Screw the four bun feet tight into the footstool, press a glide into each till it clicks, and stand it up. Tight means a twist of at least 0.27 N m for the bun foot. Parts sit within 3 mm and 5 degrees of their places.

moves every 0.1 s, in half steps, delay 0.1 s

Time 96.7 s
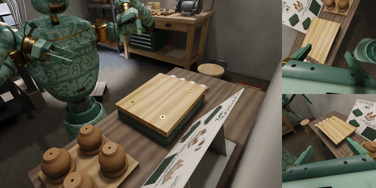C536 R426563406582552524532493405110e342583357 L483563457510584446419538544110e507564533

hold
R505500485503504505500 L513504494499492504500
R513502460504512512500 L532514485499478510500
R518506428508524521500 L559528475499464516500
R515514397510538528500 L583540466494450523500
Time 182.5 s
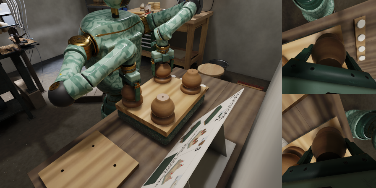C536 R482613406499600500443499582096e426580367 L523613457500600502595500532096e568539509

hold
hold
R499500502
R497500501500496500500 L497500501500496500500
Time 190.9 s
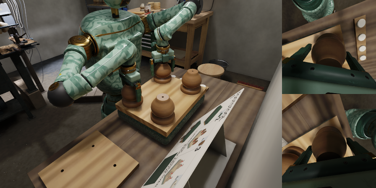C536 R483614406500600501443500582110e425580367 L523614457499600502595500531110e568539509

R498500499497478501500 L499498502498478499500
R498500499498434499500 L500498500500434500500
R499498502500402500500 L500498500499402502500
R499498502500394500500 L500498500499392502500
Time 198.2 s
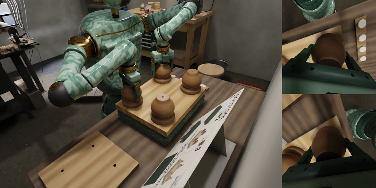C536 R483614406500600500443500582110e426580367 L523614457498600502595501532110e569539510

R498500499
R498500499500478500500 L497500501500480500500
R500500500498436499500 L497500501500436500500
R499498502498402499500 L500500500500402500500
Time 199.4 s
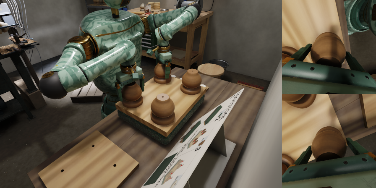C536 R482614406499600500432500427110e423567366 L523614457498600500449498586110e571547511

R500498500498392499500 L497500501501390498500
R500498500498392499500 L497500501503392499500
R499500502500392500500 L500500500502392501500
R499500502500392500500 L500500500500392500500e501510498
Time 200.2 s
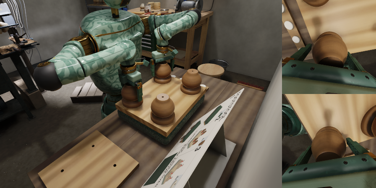C536 R483614406500600500580500440110e423559366 L523614457499600500419499441110e573554510

R499500502500392500500 L499500502502392501500
R499500502500392500500 L499500502503390499500
R498498499500392500500 L499500502503390499500
R500498500500392500500 L499500502503392499500
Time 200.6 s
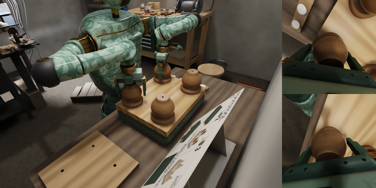C536 R483614406500600500598500519110e422556366 L523614457499600501491501400110e573560510

R500498500500392500500 L499498502500392500500
R499500502500390500500 L499500502500392500500
R499500502500392500500 L499500502502392501500
R500498500500412500500 L498500499502412501500
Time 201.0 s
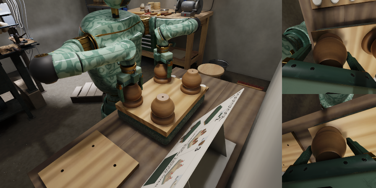C536 R483614406500600500552500585110e422553367 L523614458499600501567502426110e573566509

R498498499500456500500 L498500499503456499500
hold
R499500502498500499500 L499498502500500500500
hold
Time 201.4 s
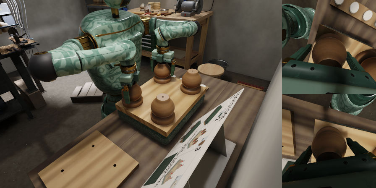C536 R482614406500600500525500597110e422552367 L523614457499600502586502449110e573567509

R499498502500500500500
hold
hold
R500500500500500500460 L500500500500500500460
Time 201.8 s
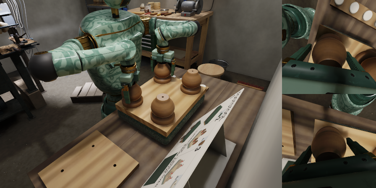C536 R483614406500600500524500597110e422552367 L523614457499600502586502449110e573567509

R500500500500500500460 L500500500500500500460
R500498500500500500460 L497498501500500500460
R499498502500500500490 L497498501500500500490
R499498502500522500490 L497498501500522500490
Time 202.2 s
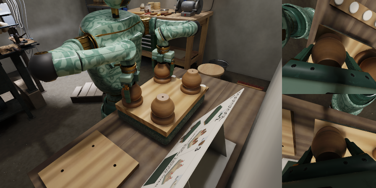C536 R483614406500600500524500597096e422552367 L523614457499600502586502449096e573567509

R499498502500564500490e500498500 L497498501498566499490
R499498502500596500500 L497498501497598501500
R499498502500608500500 L495498503497608501500
R499498502500610500500 L495498503498610499500
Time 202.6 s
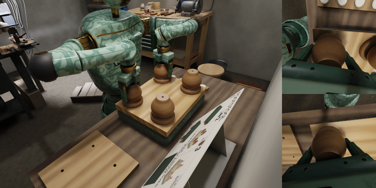C536 R483614406500600500570500571096e422553367 L524614457499600502549502413096e573562509

R499498502500608500500 L494498504498612499500
R499498502500608500500 L494498504496612501500
R499498502500608500500 L494498506496610501500
R499498502500610500500 L494498506496610501500
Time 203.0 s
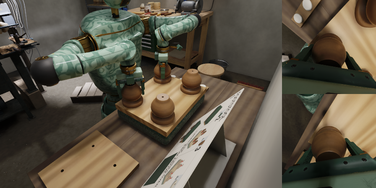C536 R482614406500600500600500496096e422557366 L524614456500600502468502405096e573556509

R499498502500610500500 L493498508495610503500
R499498502500608500500 L495498509497610503500
R501498503500608500500 L494498511498612506500
R501498503500610500500 L496498511498612506500
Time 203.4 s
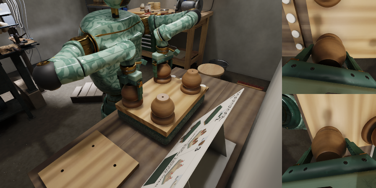C536 R482614406500600500564500423096e423561366 L523614456501600500408501460096e572551509

R502498501500610500500 L496498511498610506500
R502498501500610500500 L498498512501610504500
R502498501500610500500 L498498512503610503500
R502498501501608498500 L500498513503610503500
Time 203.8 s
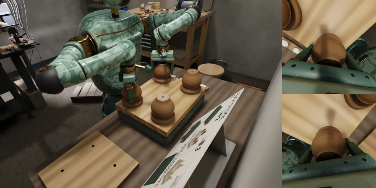C536 R482614406500600500485500401096e424565366 L523614456500600498409501542096e571547510

R502498501501608498500 L502498513503610503500
R502498501501608498500 L503498511502608501500
R502498501503610499500 L504498512502608501500
R502498501503610499500 L505498510503608499500
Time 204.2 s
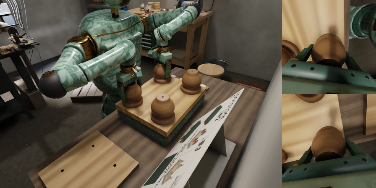C536 R482614406500600500417499444096e424570366 L522614456498600499470500595096e570544510

R502498501501610498500 L506498508501610498500
R502498501501610498500 L506498508501610498500
R500498500501608498500 L506498506499608497500
R500498500500608500500 L505498504498608499500
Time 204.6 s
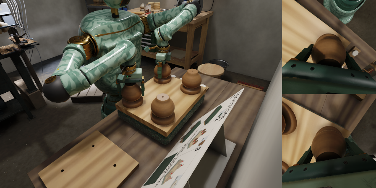C536 R482614407500600500403499524096e425575367 L522614457497600501550500586096e569541510

R501498498500610500500 L505498504498610499500
R500498500500588500500 L503498503498590499500
R500498500500544500500 L504498501498544499500
L502498501498512499500
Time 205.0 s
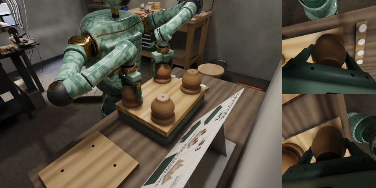C536 R483614407500600500442500581096e426580367 L523614457498600502594501534096e568539510

hold
hold
R500498500500500500514 L502498501498500499514
hold
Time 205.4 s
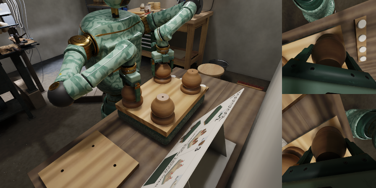C536 R483614407500600500443500582096e426580367 L523614457498600502595501532096e568539510

hold
R500498500500498500500
R500498500500478500500 L497498501499480502500
R499500502500434500500 L497498501501436503500
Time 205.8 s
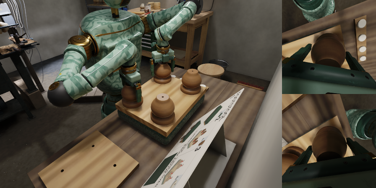C536 R483614406500600500438500578110e426579367 L523614457498600501593502538110e569539510

R497500501498402499500 L499500502504402501500
R497498501498392499500 L500500500504392501500
R499498502500392500500 L498500499502392501500
R499498502500392500500 L499500502503392499500
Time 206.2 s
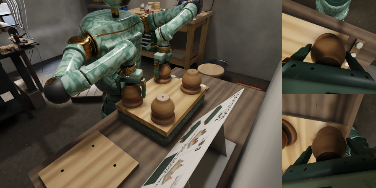C536 R483614406500600500401500511110e424573366 L523614457497600501539500592110e570542511

R500498500500392500500 L499500502503390499500
R498500499500392500500 L500498500502392501500
R498500499500392500500 L500498500502392501500
R499498502500392500500 L499500502503390499500
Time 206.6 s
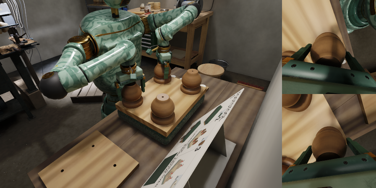C536 R482614406500600500419500442110e424569366 L523614457496600501468498595110e571544511

R499498502500392500500 L497500501503392499500
R499498502501390498500 L498500499503392499500
R500498500501392498500 L500498500503392499500
R500500500500392500500 L499498502503392499500
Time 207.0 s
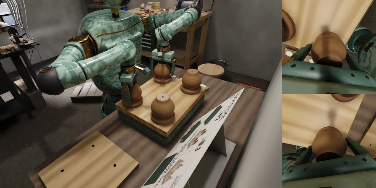C536 R483614406500600500499500400110e423564366 L523614457497600501405497530110e572549511

R499500502498392499500 L499500502501392498500
R499498502500392500500 L499500502502392501500
R498498499500392500500 L500498500502392501500
R498498499500390500500 L500500500503390499500
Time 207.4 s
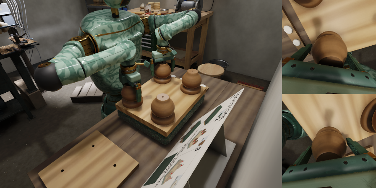C536 R483614406500600500573500432110e423560366 L523614457498600500414498450110e573553511

R499498502500392500500 L497500501503390499500
R499500502500392500500 L497500501503392499500
R500500500500392500500 L499500502503392499500
R500498500500392500500 L499500502502392501500
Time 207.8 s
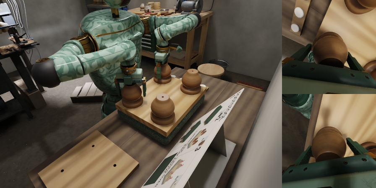C536 R483614406500600500600500508110e423556366 L523614457499600501479500402110e573558510

R499498502500390500500 L499500502504392501500
R499498502500390500500 L499498502504390499500e501518496
R498500499500392500500 L500498500503390499500
R498500499500392500500e501480504 L498500499503392499500
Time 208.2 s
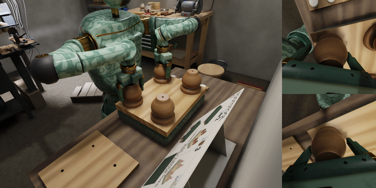C536 R483614406500600500561500579110e422553367 L523614458498600502559502419110e573564509

R499498502500412500500 L497500501502414501500
R499498502500456500500 L499500502500456500500
hold
hold
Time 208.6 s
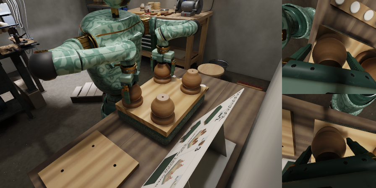C536 R483614406500600500524500597110e422551367 L523614458498600501586503449110e573567509

hold
R499498502500500500460 L497498501500502500460
R499498502500500500460 L497498501500500500460
R500500500500500500460 L500500500500500500460
R500500500500500500490 L497500503502502501490
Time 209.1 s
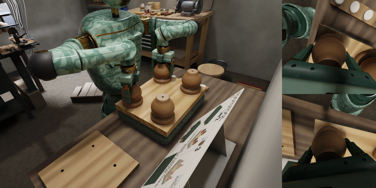C536 R483614406500600500524500597096e422551367 L523614457498600501586502449097e573567509

R500500500500520500490 L497500503500520500490
R500500500500562500490 L497500503499560502490
R500500500500592500500 L497500503499592502500
R500500500500600500500 L497500503498602499500
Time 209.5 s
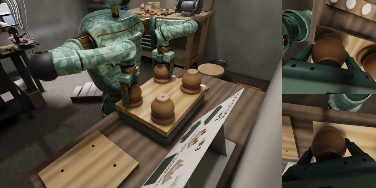C536 R483614406499600500544500590096e422552367 L523614457498600501574502432097e573565509

R500500500498602499500 L496500505498604499500
R500500500498604499500 L494500504497604501500
R499500502500604500500 L494500504496604501500
R499500502500604500500 L494500506496604501500
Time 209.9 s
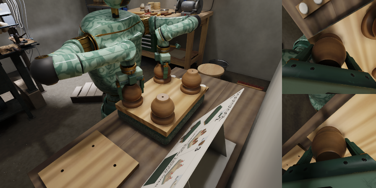C536 R482614406500600500597500524096e422556366 L524614457498600502496502400097e573558509

R502500501500604500500 L494500506494604500500
R502500501500604500500 L494500506493604502500
R502500501500602500500 L495500509494604504500
R502500501499602502500 L495500509494604506500
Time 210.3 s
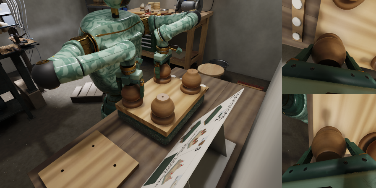C536 R482614406500600501585500448096e422560366 L523614456500600502426502432097e572552509

R502500501499602502500 L495500509494604506500
R502500501500604500500 L496500511496604507500
R502498501500604500500 L496500511499604508500
R502498501500604500500 L498500512501602509500
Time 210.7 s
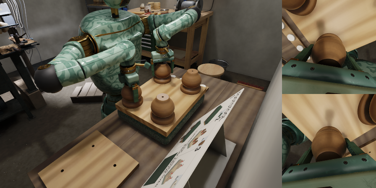C536 R482614406500600500534500406096e423563366 L523614456501600499400501495097e571549509

R502498501502602501500e500512500 L498500512502602507500
R502498501502602501500 L500500513502602507500
R502498501502604501500 L501500511503604505500
R502498501502604501500 L501500511503602503500
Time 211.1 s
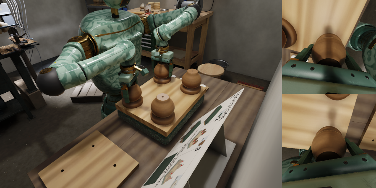C536 R482614406500600500449500414096e424567366 L522614456499600498432501573097e571545511

R502498501501604498500 L503500511503602503500
R502498501501604498500 L503500509504602501500
R503498499501602498500 L503500509502602501500
R503498499501602498500 L504500508502602501500
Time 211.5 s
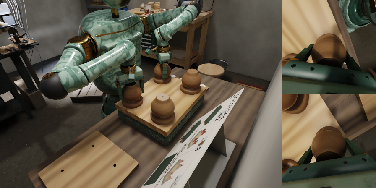C536 R482614407499600500403499475096e424571366 L522614457497600499503501600097e570543511

R503498499501604498500 L504500508500604500500
R503498499501604498500 L504500506498602499500
R503498499501598498500 L504500506498596499500
R503498499500582500500 L503500503496582499500
